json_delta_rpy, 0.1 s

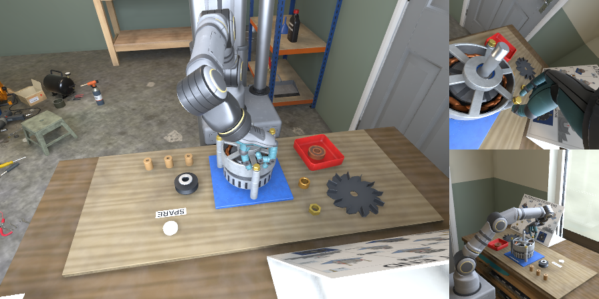R 535 -7 132, 0 -1 -100, 6 100 -1, 12, tips 12 22 104, 13 57 105, 5 37 62. Base. Camera 913 -127 527, -74 10 -67, 14 99 -1

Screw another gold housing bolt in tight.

{"arm": {"position": {"x": -0.9, "y": -0.1, "z": -0.2}, "rotation": {"roll": -0.2, "pitch": 0.2, "yaw": 0.3}}}
